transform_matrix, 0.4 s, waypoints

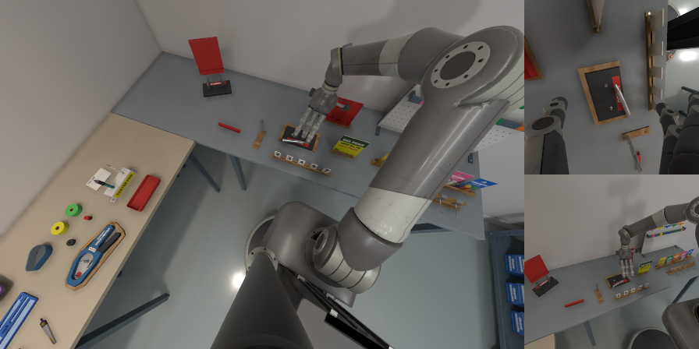R 555 237 142, -16 1 -99, -98 8 16, 152, tips 0 -90 177, 30 124 158, 0 90 178, -30 124 158. Base. Camera -11 185 816, 31 18 -93, 50 -87 0
matrix: -0.076 -0.984 -0.164 0.555 -0.997 0.075 0.014 0.237 -0.001 0.164 -0.986 0.142; gripper: 0.152; thumb: 0.000 -0.090 0.177; index: 0.030 0.124 0.158; middle: 0.000 0.090 0.178; ring: -0.030 0.124 0.158
base: 0.000 0.000 0.000

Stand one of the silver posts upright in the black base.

matrix: -0.619 -0.775 -0.126 0.545 -0.782 0.623 0.012 0.242 0.069 0.106 -0.992 0.126; gripper: 0.126; thumb: 0.000 -0.076 0.176; middle: 0.000 0.071 0.178
